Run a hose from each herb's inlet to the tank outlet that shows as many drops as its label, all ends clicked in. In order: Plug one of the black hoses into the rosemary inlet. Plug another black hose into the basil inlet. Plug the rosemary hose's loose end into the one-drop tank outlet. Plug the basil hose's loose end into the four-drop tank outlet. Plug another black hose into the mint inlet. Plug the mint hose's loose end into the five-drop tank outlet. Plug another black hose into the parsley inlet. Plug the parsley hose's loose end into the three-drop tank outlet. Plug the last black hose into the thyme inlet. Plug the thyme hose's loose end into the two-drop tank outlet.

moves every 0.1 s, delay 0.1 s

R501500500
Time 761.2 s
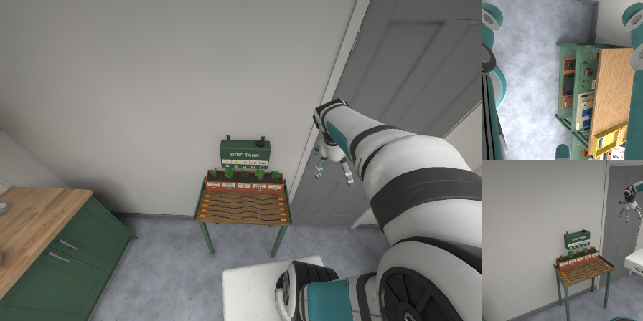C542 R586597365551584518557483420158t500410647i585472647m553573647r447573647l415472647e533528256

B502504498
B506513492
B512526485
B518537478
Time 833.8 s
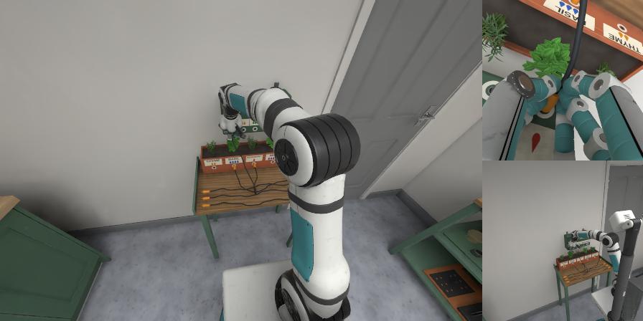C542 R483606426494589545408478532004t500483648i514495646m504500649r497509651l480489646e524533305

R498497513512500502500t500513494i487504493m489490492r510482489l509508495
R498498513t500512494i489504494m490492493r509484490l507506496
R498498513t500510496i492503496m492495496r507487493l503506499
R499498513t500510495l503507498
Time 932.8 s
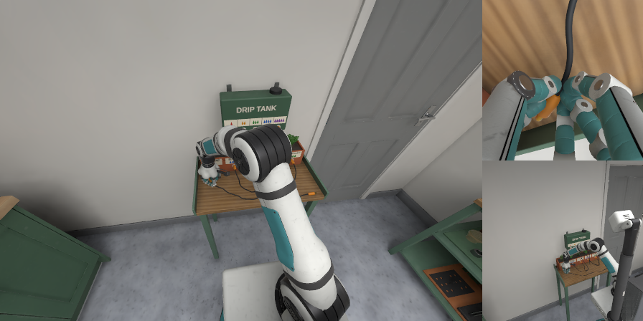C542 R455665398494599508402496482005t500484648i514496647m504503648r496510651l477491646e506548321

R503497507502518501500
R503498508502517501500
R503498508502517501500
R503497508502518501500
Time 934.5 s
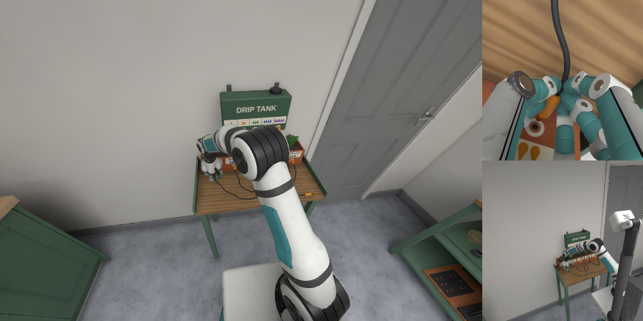C542 R457663409498599513404495529005t500484648i514496647m504503648r496510652l477491646e505552325

R500498506
R500498504
R500499503503500500500
R501498503507500501500
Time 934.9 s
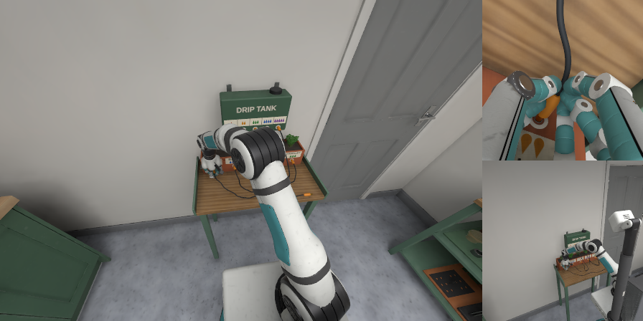C542 R457663412498599513404495528005t500484648i514496647m504503648r496510652l477491646e505553326

R501497501506500501500
R501497501503500501500t500508496i492502496m493494495r507485492l505504498
Rt500509496i491502496m493493495r508484492l506504498
R501498501i490503495m492492494r508483491l507505497
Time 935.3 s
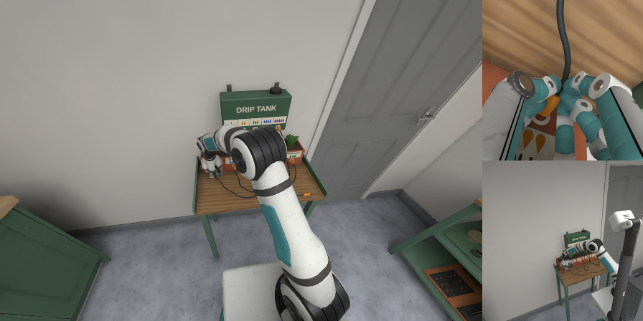C542 R457663413498598519404492527005t500484648i514496647m504502648r496510651l478490646e505551325

Rt500510495
R501498502506500501500t500511494i487504493m490490492r510481489l509506495
R501498503514500502500t500512494m490489492r510480489l510506495
R500498504518500503500
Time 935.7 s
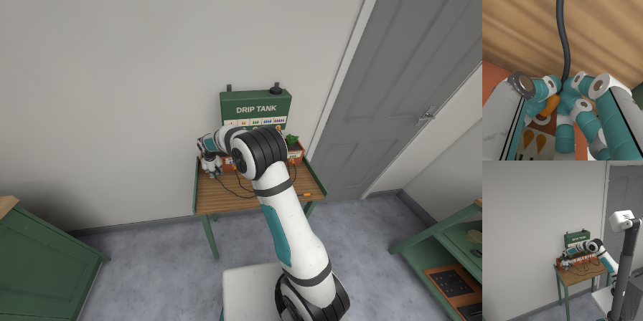C542 R457663413497597525404490527005t500484648i513496647m504502648r497510651l479490646e506549322

R499497507518500503500
R498498509517500502500r510480489
R497497511516500503500m489490492
R496496513511499503500m488490492
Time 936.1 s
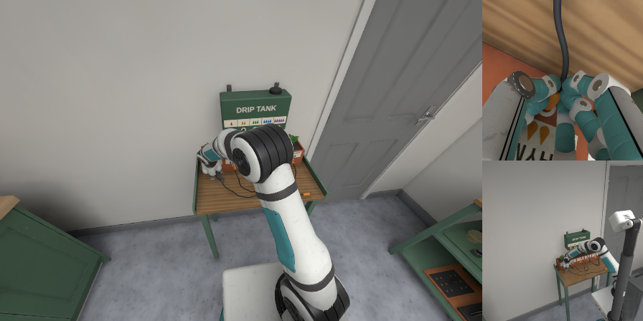C542 R457663415495588548405482524005t500483648i514494647m506500649r498509651l482489644e506546319

R495495516506499502500t500511494i489505494m490494494r506485492l502505498
R495495517t500510495i490505495m490496495r505487493l500505499
R496497517m490496495
R498499512r506489494
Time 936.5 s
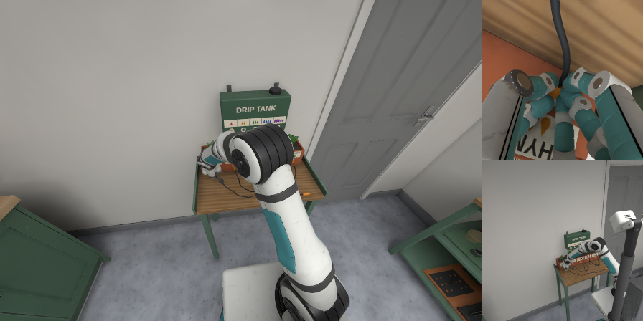C542 R456662418494585553405479523007t500479649i516493648m508499649r498505650l484495643e505546319

hold
hold
R500499502i488505494m490496496r506491495
R502499495t500509495i493504495m494503498r501498497l498499501
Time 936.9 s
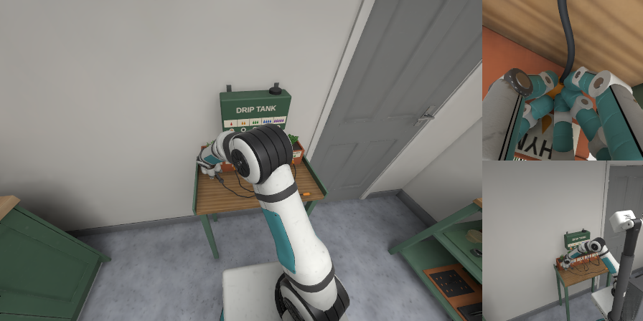C542 R456662417494585553405478523006t500479649i516493648m507500649r497504650l483495643e506546318

R502501494503503504500t500502497i500501498m503511499r494508499l497499503
R503502495504507507500t500498498i505499499m509518500r490515499l496498504
R503501496505509508500t500497498m507515498r492511496
R503501496505510509500t500497499i506497500
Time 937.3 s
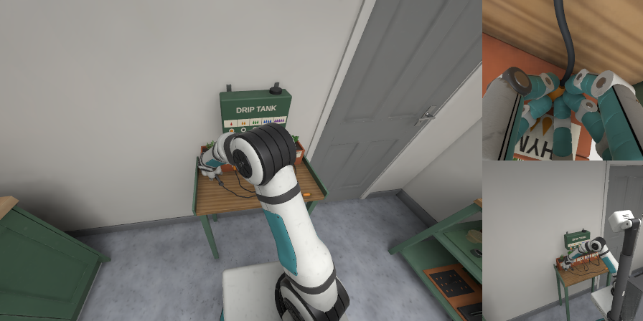C542 R456663415492582557409471528017t500480647i517495646m510511648r491512649l480494646e506544316

R503501496505511510500i503498500r498503498
R503502496505511510500i501499500
R503502497506511510500
R503502497506512511500
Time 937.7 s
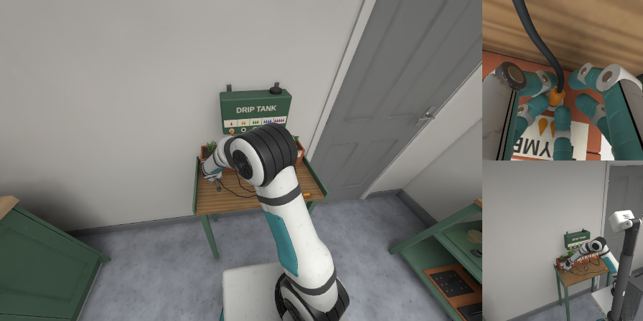C542 R457664414490575565419456539028t500478646i521493647m513518647r487517646l479493647e506544315

R502502497505511511500
R502501497505509509500
R501500498503506506500
R501500498501503503500t500500501
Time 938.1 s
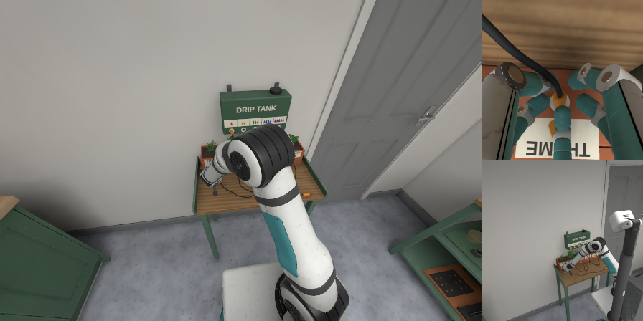C542 R458665413490569572433442546028t500478646i521493647m513518647r487518647l479493647e505544315

R501499499
Rl501501500
Rt500503500i496501500m498497500r502497500l504502500
R501499499t500506500i495502500m497496500r503496500l505502500
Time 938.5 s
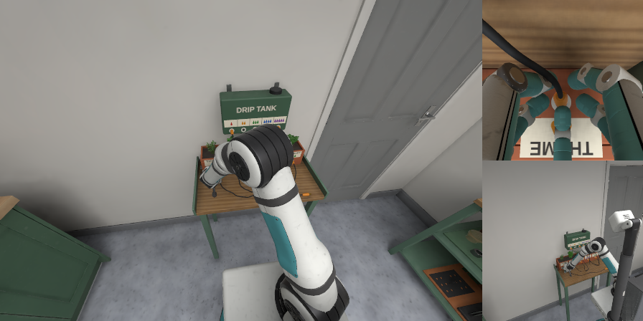C542 R458665413490568572434441547028t500478647i521493647m513518647r487518647l479493647e505544315

Ri495502500l506502500
Rt500506500i495502500m497496500r500500499l506502500
Rt500506499i495502500m497496500l506502499
Rt500507499i495502500m497496500l506502499
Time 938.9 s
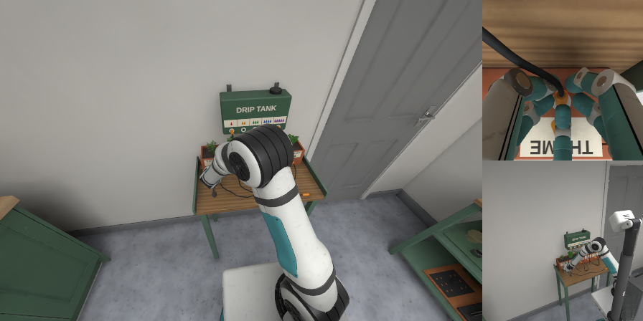C542 R458665413490568572434441547020t500483647i516495647m510514647r488517647l485495647e505544315

Rt500507500i494502500m497495500l506502500
Rt500506499i494502499m496495500l505501500
Rt500501499i493501499m496495499l500500499
Ri494501499m497496499
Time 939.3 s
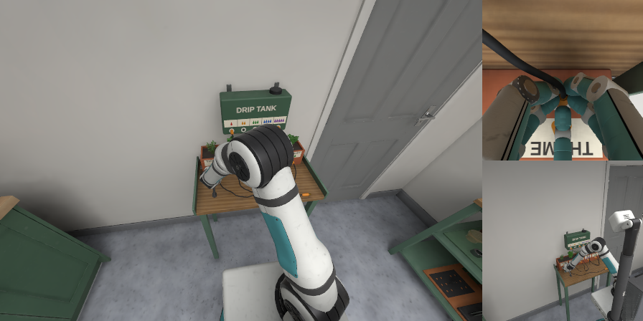C542 R458665413490568572434441547014t500487648i513497648m507510648r488517646l489497648e505544315

Rt500510495i489503494m494492494r504494497l511503494
hold
hold
hold
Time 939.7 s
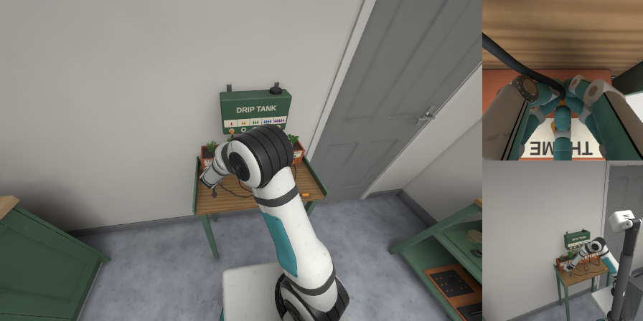C542 R458665413490568572434441547012t500489647i511498648m506509647r488516646l490497647e505544315

R501499501
R501499502
R500499503
R500499505
R500499507
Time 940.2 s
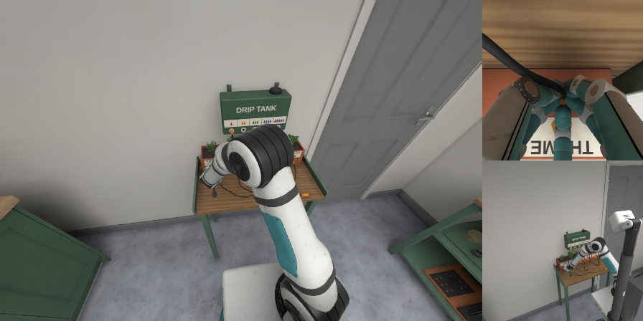C542 R458664413490568572434441547011t500489647i512498648m507509647r489516645l490497647e504544315

R499498511
R499497513
R499496514i489503494
R499496516
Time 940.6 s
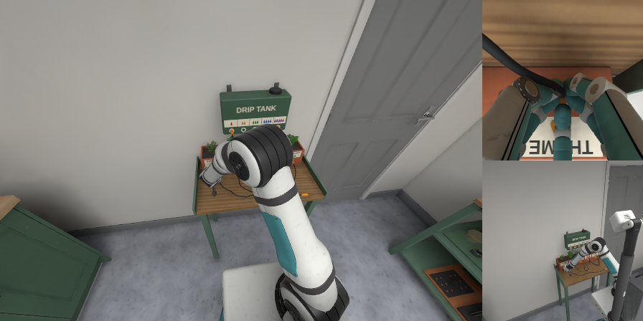C542 R457664415490569572434441547010t500488648i512496648m508506646r490513644l491495647e504545317

R499496518
R499497518
R499497518
R499498515
